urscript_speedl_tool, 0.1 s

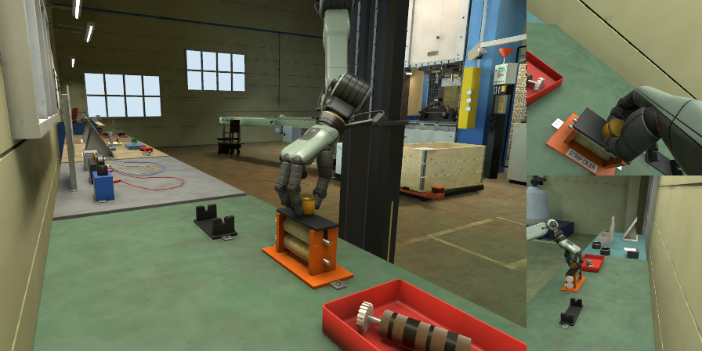R 91 195 695, -1 100 -1, -87 -1 -49, 28, tips 20 34 148, 31 81 150, 7 81 149, -13 51 67. Base. Camera 330, 0 19 98, 100 0 0

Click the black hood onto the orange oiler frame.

speedl(in_tool([0.001, 0.000, 0.004, 0.00, 0.00, 0.00]), a=5)
rq_move(226)
set_thumb([0.000, 0.000, 0.000])
set_index([0.000, 0.000, 0.000])
set_middle([0.000, 0.000, 0.000])
set_ring([0.000, 0.000, 0.000])
set_base([0.000, 0.000, 0.00])
